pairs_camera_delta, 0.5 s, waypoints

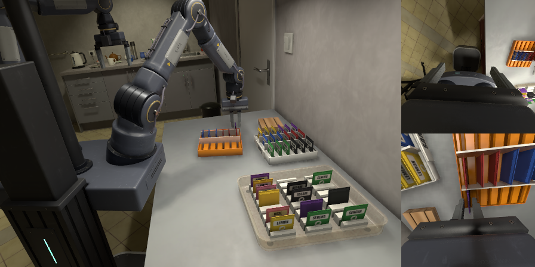R 159 -41 1091, 10 91 41, -99 6 13, 18. L -354 -291 1013, 10 91 41, 99 -4 -17, 110. Base. Camera 500, -11 -90 -41

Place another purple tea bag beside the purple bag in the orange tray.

R: position x=-2 y=-17 z=-60 rotation rx=-1.1 ry=-10.8 rz=-5.0 | L: position x=+0 y=+0 z=+0 rotation rx=+0.1 ry=+0.0 rz=-0.1 | base forward=+0 left=+0 turn_left=+0.0
